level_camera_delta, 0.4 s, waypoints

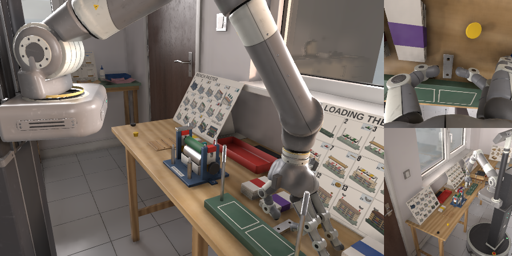R 241 446 579, -1 100 0, 56 0 -83, 34, tips 0 -30 158, 30 119 162, 0 27 160, -30 125 157. Base. Camera 463, 0 32 95, 100 -2 0

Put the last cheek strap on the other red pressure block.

R500515500500501500479t500512500i500506494m500488500r500500500 B500500500
